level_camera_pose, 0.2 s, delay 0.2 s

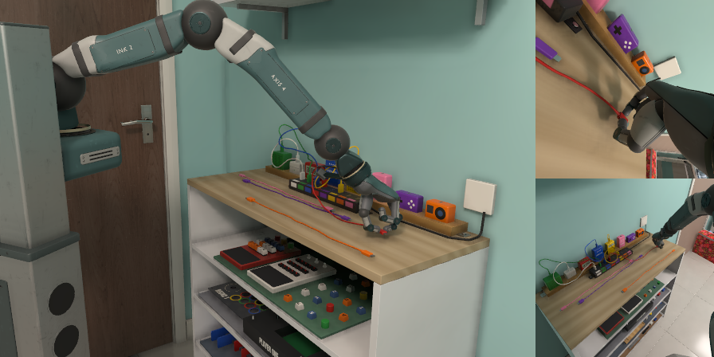R 257 363 959, 8 96 -26, 96 0 29, 2, tips 18 34 106, 19 58 108, 7 44 65. Base. Camera 376, 0 24 97, 100 -1 0
R564591490508596474596500529002t500500500i500500500m500500500 B500500500

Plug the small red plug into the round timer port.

R564587492508596474595500530000t500503499i501497498
